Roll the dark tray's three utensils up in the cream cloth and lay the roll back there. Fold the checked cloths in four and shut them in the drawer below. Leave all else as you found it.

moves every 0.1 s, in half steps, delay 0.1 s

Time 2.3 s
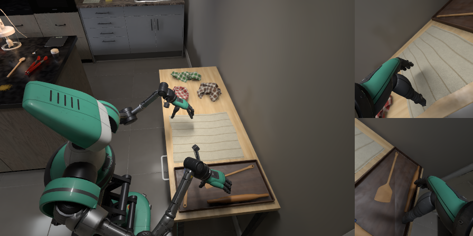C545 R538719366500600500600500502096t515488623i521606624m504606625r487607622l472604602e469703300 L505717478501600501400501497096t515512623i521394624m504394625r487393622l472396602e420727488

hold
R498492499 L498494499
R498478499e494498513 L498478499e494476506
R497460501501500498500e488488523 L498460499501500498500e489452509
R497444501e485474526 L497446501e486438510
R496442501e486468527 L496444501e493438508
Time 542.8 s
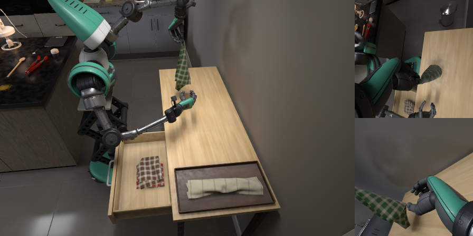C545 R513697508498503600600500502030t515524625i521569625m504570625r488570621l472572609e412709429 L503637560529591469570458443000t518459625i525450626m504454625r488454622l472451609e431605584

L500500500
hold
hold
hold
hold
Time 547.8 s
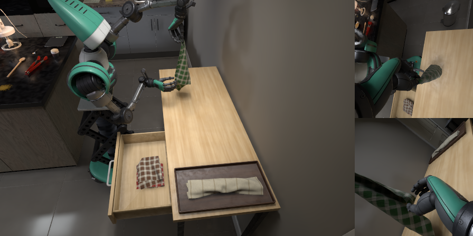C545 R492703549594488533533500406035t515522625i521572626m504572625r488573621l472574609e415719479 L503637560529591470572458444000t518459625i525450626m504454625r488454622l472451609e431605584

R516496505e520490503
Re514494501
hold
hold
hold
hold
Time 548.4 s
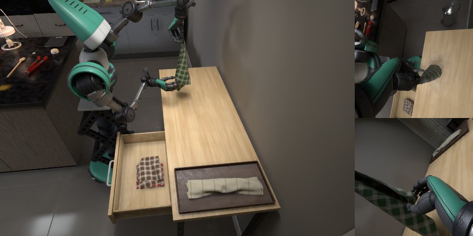C545 R495702550594488533533500406035t515522625i521572626m504572625r488573621l472574609e418718480 L503637560529591470572458444000t518459625i525450626m504454625r488454622l472451609e431605584

hold
Rt500501500i500499500l500499500
Rt500506500i500495500m500495500r500495500l500495500
hold
Rt500505500i500494500m500495500r500495500l500495500
Rt500505500i500494500m500495500r500495500l500495500
Rt500504500i500494500m500495500r500495500l500495500
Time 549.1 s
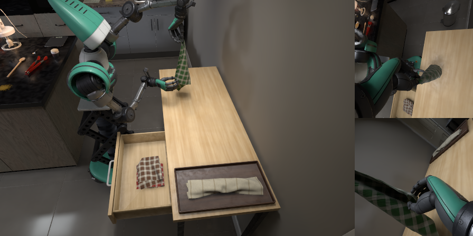C545 R495702550594488533533500406026t515527625i521568626m504568625r488569622l472570609e418718480 L503637560529591470572458444000t518459625i525450626m504454625r488454622l472451609e431605584

Rt500504500i500494500m500495500r500495500l500495500
Rt500505500i500494500m500495500r500495500l500495500
Ri500494500m500495500r500495500l500495500
Rt499505500i500494500m500495500r500495500l500495500
Rt499505500i500494500m500495500r500495500l500495500
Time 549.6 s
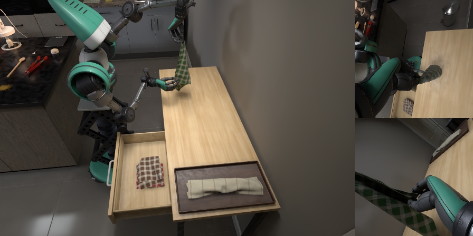C545 R495702550594488533533500406010t516534625i521558626m504560625r488561622l472562609e418718480 L503637560529591470572458444000t518459625i525450626m504454625r488454622l472451609e431605584

Rt500505500i500494500m500495500r500495500l500495500
Rt500506500i500493499m500495500r500495500l500495500
Rt500507500i500492498m500494500r500495500l501494500
Rt500509499m500494499r500495500l501494500
Rt500505498i500496499m500493499r500495500l501495500
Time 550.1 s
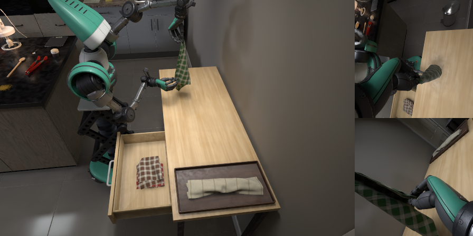C545 R495702550594488533533500406002t515536626i521552626m504554626r488553622l472554609e418718480 L503637560529591470572458444000t518459625i525450626m504454625r488454622l472451609e431605584

Rt501514496i499492498m501496498r500495500
Rt502524491i498487495m501494496
Rt503533486i498483492m501493495
Rt503533486i498482492m501491495
hold
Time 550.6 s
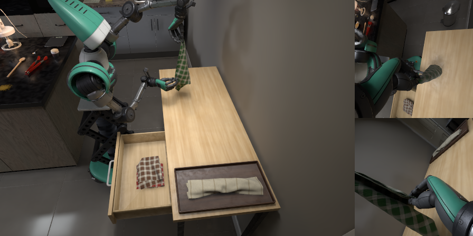C545 R495702550594488533533500406000t514537626i520552626m504552626r488547622l473549609e418718480 L503637560529591470572458444000t518459625i525450626m504454625r488454622l472451609e431605584

hold
Ri500481492
hold
hold
hold
hold
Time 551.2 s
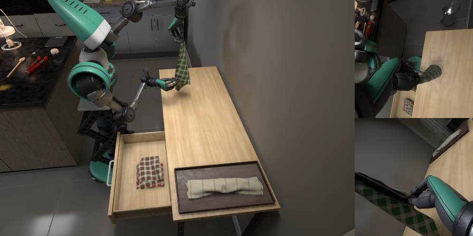C545 R495702550594488533533500406000t515537626i523552626m505552626r488547622l473549609e418718480 L503637560529591470572458444000t518459625i525450626m504454625r488454622l472451609e431605584

hold
hold
hold
hold
hold
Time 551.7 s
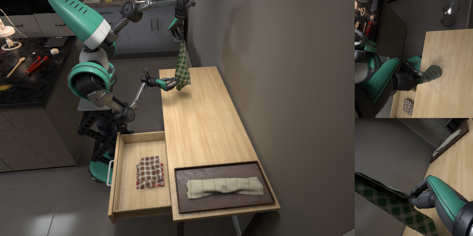C545 R495702550594488533533500406000t515537626i523552626m505552626r488547622l473549609e418718480 L503637560529591470572458444000t518459625i525450626m504454625r488454622l472451609e431605584

hold
hold
hold
hold
hold
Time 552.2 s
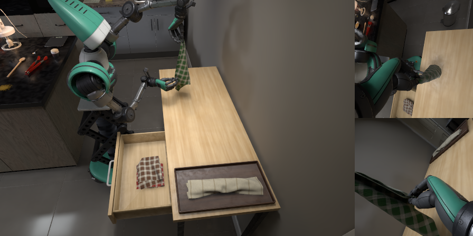C545 R495702550594488533533500406000t515537626i523552626m505552626r488547622l473549609e418718480 L503637560529591470572458444000t518459625i525450626m504454625r488454622l472451609e431605584

hold
hold
hold
hold
hold
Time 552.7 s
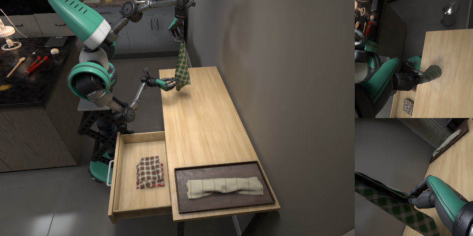C545 R495702550594488533533500406000t515537626i523552626m505552626r488547622l473549609e418718480 L503637560529591470572458444000t518459625i525450626m504454625r488454622l472451609e431605584

hold
hold
hold
hold
R504500492500494500500 L500500500504506498500
R507498486500486498500 L502500500506512498500
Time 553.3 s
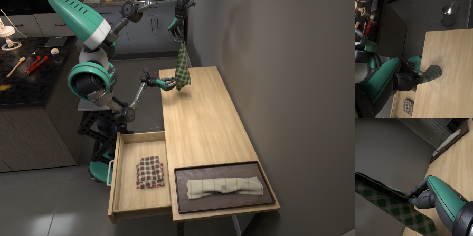C545 R495702550594488533533500406000t515537626i523552626m505552626r488547622l473549609e418718480 L503637560529591470572458444000t518459625i525450626m504454625r488454622l472451609e431605584

R511498475502478496500 L504498502508518500500
R513496471504472496500 L506500500508522500500
R514496469504468496500 L506502500510524497500
R512494469504468496500 L504502502510526497500
R513494471504468496500 L504500504510526497500
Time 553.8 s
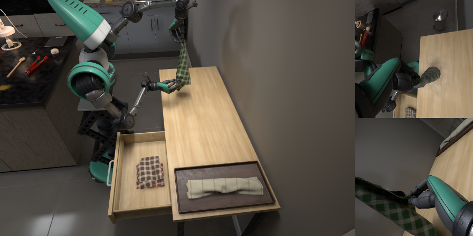C545 R498702545585485551551501414000t515537626i523552626m505552626r488547622l473549609e420718465 L504638561526592471561462431000t517459625i525450626m504454625r488454622l472451609e431605582

R513494471504468494500e512476419 L504500502510526499500
R515492471504468494500e514470421 L504502502510526499500
R514494469504468496500e510468423 L504504502510526497500
R512494469504468496500e506468428 L504504502510524497500
R513494471504470496500e507466434 L502502502510524497500
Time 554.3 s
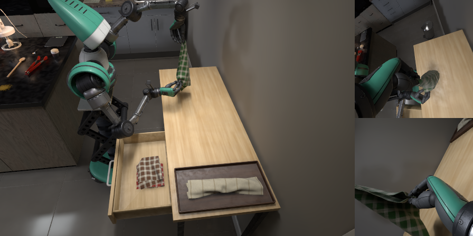C545 R500700540568480570572501430000t515537626i523551626m505552626r488547622l473549609e422712445 L505638561521594474544467416000t517459625i525450626m504454625r488454622l472451609e430604582

R515492471504470496500 L502502500510526497500
R515490471502468496500 L502502502510526497500
R513490471496468498500 L502504502510524495500
R513490471490470501500 L502504502510524493500
R513488471488470503500 L502504500510524491500e491492522
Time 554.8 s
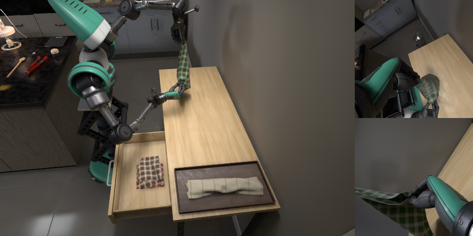C545 R504698532543476587589500455000t515537626i523551626m505552626r488547622l473549609e424703429 L506639562518596479521475405000t517459625i525450626m504453625r488454622l472451609e428602584

R513488471488470503500 L502504500510524491500
R513486473488470501500 L500506502510524493500
R513486473488470501500 L500506502510524493500
R513486473486470503500 L500506500508522492500
R513486473486472503500 L502508500508522492500
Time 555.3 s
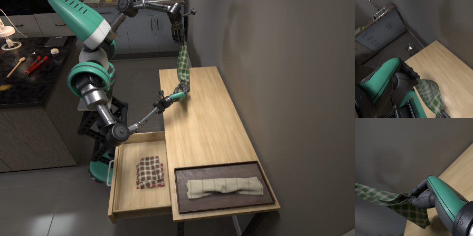C545 R506695526519486597598497481000t515537626i523551626m505552626r488547622l473549609e424691418 L506641562520597483499483401000t517459625i525450626m504453625r488454622l472451609e425600589

R513486473488472503500 L502508502510524491500e496504530
R515488473488470503500 L500508502510524493500
R515484473488470503500 L500508502508524494500
R511486473486470503500 L500508500508524492500
R507488480488476503500 L498506500508518494500
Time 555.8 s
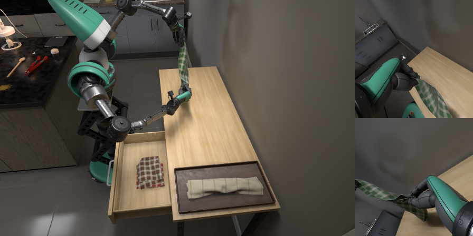C545 R509692519494498600600498506000t515537626i523551626m505552626r488547622l473549609e431672412 L507643563523596487477492403000t516459625i525450626m504453626r488454622l472451609e422599596

R505490486492482502500 L498504500506512496500
R502494494
hold
L500498500500502500500
hold
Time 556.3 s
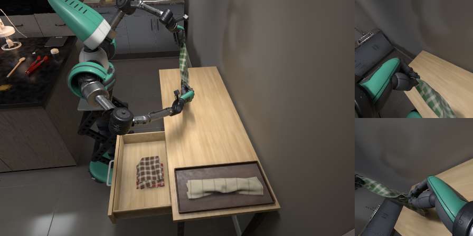C545 R510690515481503598598500519000t515537626i523551626m505552626r488547622l473549609e435662413 L507644562525596488467497405000t516459625i525450626m504453626r488454622l472451609e421599598

hold
hold
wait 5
Ri499505501
hold
Ri499505501
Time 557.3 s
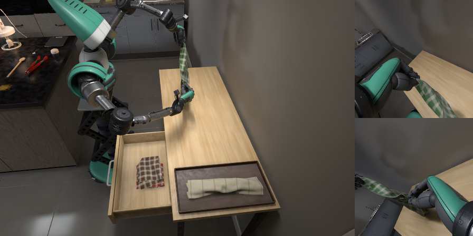C545 R510690516481503598598500519000t515538626i523552626m505552626r488547622l473549609e435662413 L507644562525596488467497406000t516459625i525450626m504453626r488454622l472451609e421599599

Ri498505500
Ri498505501
Ri498505500
Ri500505500
Ri500505500
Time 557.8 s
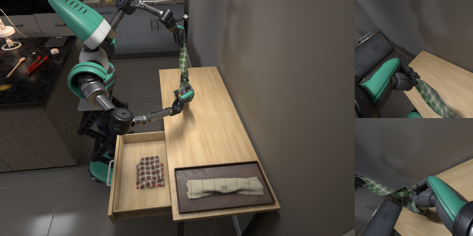C545 R510690516481503598598500519000t520553621i521571629m505554627r488547622l473549609e435662413 L507644562525596488467497406000t516459625i525450626m504453626r488454622l472451609e421599599

hold
Rt498516491i501505500
Ri501505500
Ri501505500
Ri501505500
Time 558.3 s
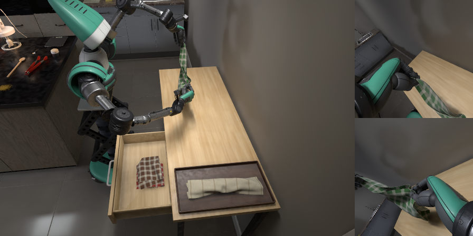C545 R510690516481503598598500519000t521556620i521575629m505553626r488547622l473549609e435662413 L507644562525596488467497406000t516459625i525450626m504453626r488454622l472451609e421599599

Ri501505500
Ri501505500
Ri501504500
hold
hold
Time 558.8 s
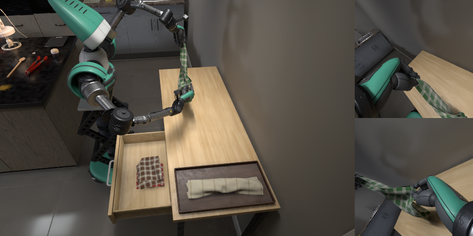C545 R510690516481503598598500519000t521560618i522586629m505551626r488547622l473549609e435662413 L507644562525596488467497406000t516459625i525450626m504453626r488454622l472451609e421599599

Ri500501500
hold
hold
hold
R497510510500502500500
R495522520500506500500
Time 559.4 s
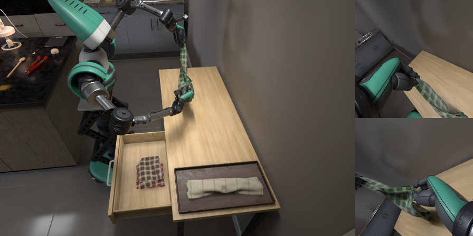C545 R510690516481503598598500519000t522561618i522587629m505551625r488547622l473549609e435662413 L507644562525596488467497406000t516459625i525450626m504453626r488454622l472451609e421599599

R492532534502510500500
R490538543504514500500
R487540551504514500500
R489538553504514500500
R489534555502516500500
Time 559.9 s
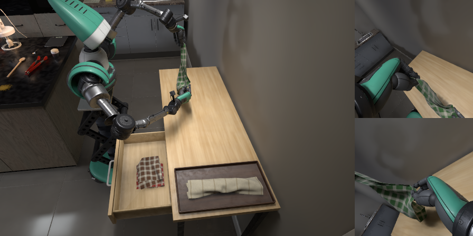C545 R507699526491501600600500509000t522561618i522588629m505551625r488547622l473549609e435675416 L507644562525596488467497406000t516459625i525450626m504453626r488454622l472451609e421599599

R487530555502518500500
R485526555500518500500
R489524551500518500500
R492522538500518500500
R495518528500516500500
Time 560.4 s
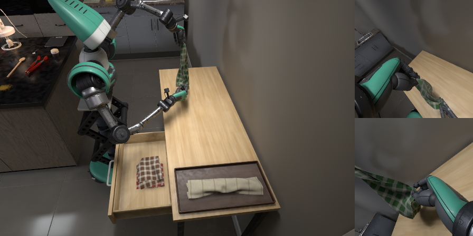C545 R505706539503500600600500497000t522561618i522588629m505551625r488547622l473549609e421706431 L507644562525596488467497406000t516459625i525450626m504453626r488454622l472451609e421599599

R499512518500512500500
R500504508
hold
hold
hold
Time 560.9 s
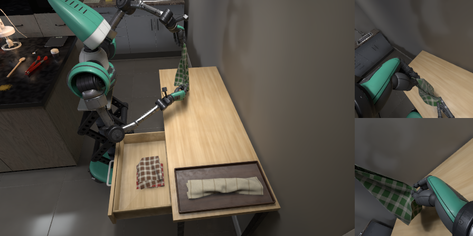C545 R505709543512501599599500488000t522561617i522588629m505551625r488547622l473549609e410718445 L507644562525596488467497406000t516459625i525450626m504453626r488454622l472451609e421599599

hold
hold
R498498502
hold
R500500502
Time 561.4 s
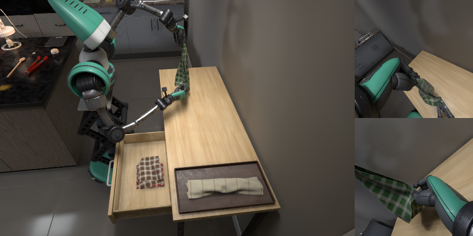C545 R504709543511500599599500489000t522561617i522588629m505551625r488547622l473549609e410718445 L507644562525596488467497406000t516459625i525450626m504453626r488454622l472451609e421599599

hold
hold
Rt495498500i500489500m499502499r499507500l499504500
Rt492457507i499482496m499522500r499522501l499523500
Rt492451506i500484495m499525499r499526502l499524501
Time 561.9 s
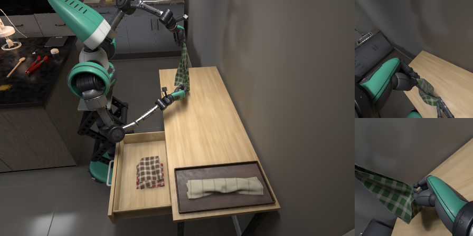C545 R504709543511500599599500489000t521560618i521582629m504552625r487550622l472551609e410718445 L507644562525596488467497406000t516459625i525450626m504453626r488454622l472451609e421599599

Rt494456504i500494496m500523498r500518500l500517500
Rt498483500i500500499m501510499r501508499l501508499
Rt501502500i500502501m501500501
Rt501507501m500496502
hold
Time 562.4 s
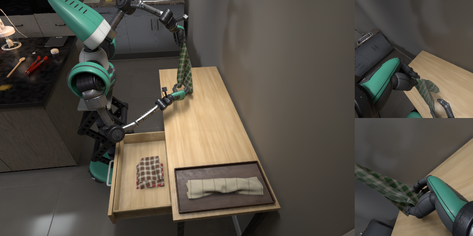C545 R504709543511500599599500489042t514517624i521571625m504576625r487572622l472574609e410718445 L507644562525596488467497406000t516459625i525450626m504453626r488454622l472451609e421599599

Rt500503500
Rt500502500m500499500
hold
hold
hold
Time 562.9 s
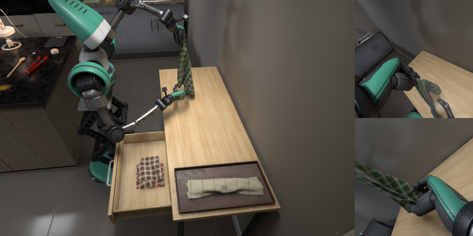C545 R504709543511500599599500489035t515522624i521572625m504572625r487572622l472574609e410718445 L507644562525596488467497406000t516459625i525450626m504453626r488454622l472451609e421599599

hold
hold
hold
hold
hold
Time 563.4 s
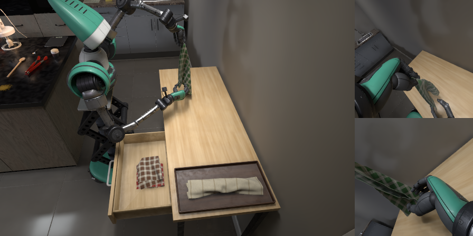C545 R504709543511500599599500489035t515522624i521572625m504572625r487572622l472574609e410718445 L507644562525596488467497406000t516459625i525450626m504453626r488454622l472451609e421599599

R500500498
hold
hold
hold
R497498484
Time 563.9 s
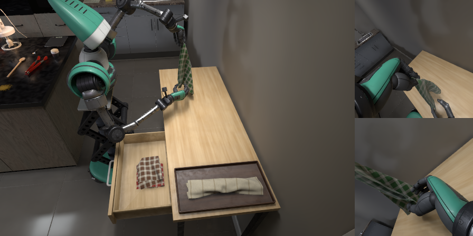C545 R504709543511500599599500489035t515522624i521572625m504572625r487572622l472574609e410718445 L507644562525596488467497406000t516459625i525450626m504453626r488454622l472451609e421599599

R496498466
R496498456502500498500
R496498460
R499498474
hold
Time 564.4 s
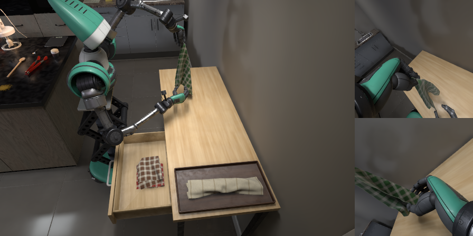C545 R504709535512500599599500488035t515522624i521572625m504572625r487572622l472574609e410714436 L507644562525596488467497406000t516459625i525450626m504453626r488454622l472451609e421599599

hold
hold
hold
hold
hold
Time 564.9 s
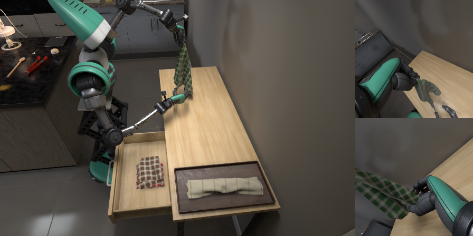C545 R504709534511500599599500489035t515522624i521572625m504572625r487572622l472574609e411713434 L507644562525596488467497406000t516459625i525450626m504453626r488454622l472451609e421599599

hold
hold
hold
hold
hold
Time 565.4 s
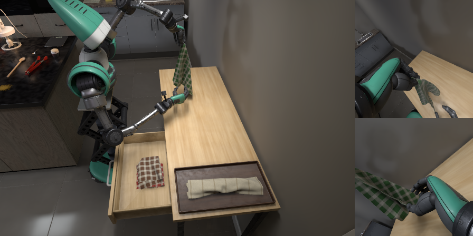C545 R504709534511500599599500489035t515522624i521572625m504572625r487572622l472574609e411713434 L507644562525596488467497406000t516459625i525450626m504453626r488454622l472451609e421599599

hold
hold
hold
hold
hold
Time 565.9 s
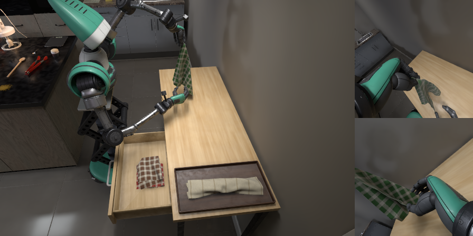C545 R504709534511500599599500489035t515522624i521572625m504572625r487572622l472574609e411713434 L507644562525596488467497406000t516459625i525450626m504453626r488454622l472451609e421599599

hold
hold
hold
hold
hold
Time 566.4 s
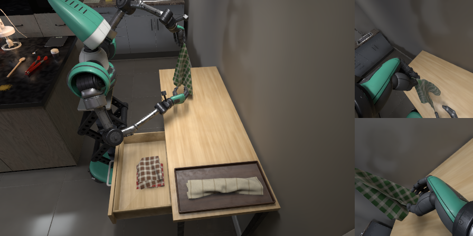C545 R504709534511500599599500489035t515522624i521572625m504572625r487572622l472574609e411713434 L507644562525596488467497406000t516459625i525450626m504453626r488454622l472451609e421599599

hold
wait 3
R498498492
R493498486
R489498485498500502500
R485498489
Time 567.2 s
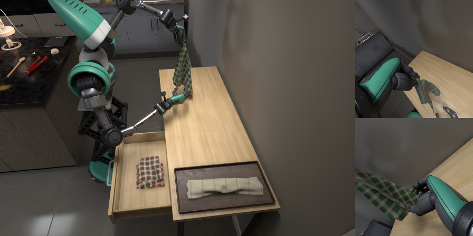C545 R503708533511500599599500489035t515522624i521572625m504572625r487572622l472574609e410712433 L507644562525596488467497406000t516459625i525450626m504453626r488454622l472451609e421599599

R480496495
R478496497
R478496501
R484498501
R490498501
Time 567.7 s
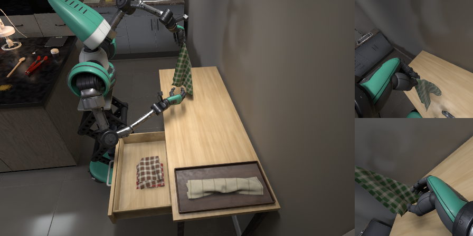C545 R498708531511501599599500488035t515522624i521572625m504572625r487572622l472574609e405714432 L507644562525596488467497406000t516459625i525450626m504453626r488454622l472451609e421599599

hold
hold
hold
hold
hold
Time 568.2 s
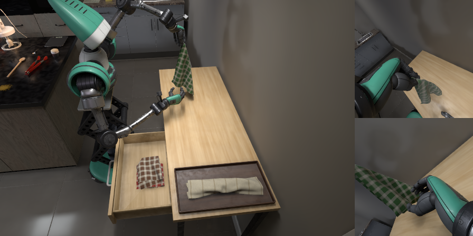C545 R498708531511500599599500489035t515522624i521572625m504572625r487572622l472574609e403714432 L507644562525596488467497406000t516459625i525450626m504453626r488454622l472451609e421599599

hold
hold
hold
hold
hold
